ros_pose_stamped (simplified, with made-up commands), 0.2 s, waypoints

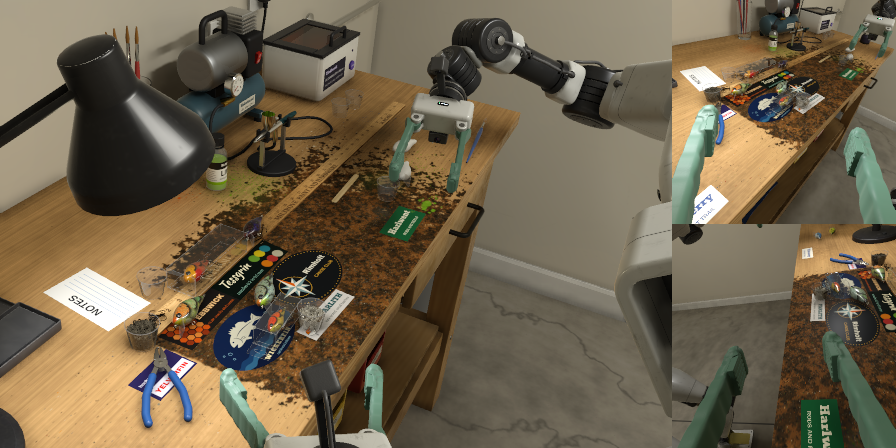R 513 -122 116, -16 93 -34, 99 16 -2, 76. L 450 420 154, 55 -79 -28, -82 -57 -2, 124. Camera 244 898 671, 31 -78 -54, -90 -42 9
right_pose: {position: {x: 0.5134, y: -0.1216, z: 0.1162}, orientation: {x: -0.536, y: -0.619, z: -0.365, w: 0.443}}
right_gripper: {position: 0.0760}
left_pose: {position: {x: 0.4504, y: 0.4202, z: 0.1543}, orientation: {x: 0.706, y: -0.377, z: 0.534, w: 0.271}}
left_gripper: {position: 0.1240}

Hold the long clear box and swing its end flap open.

right_pose: {position: {x: 0.5470, y: -0.0835, z: 0.1199}, orientation: {x: -0.541, y: -0.628, z: -0.357, w: 0.430}}
left_pose: {position: {x: 0.4505, y: 0.4204, z: 0.1538}, orientation: {x: 0.706, y: -0.377, z: 0.534, w: 0.272}}
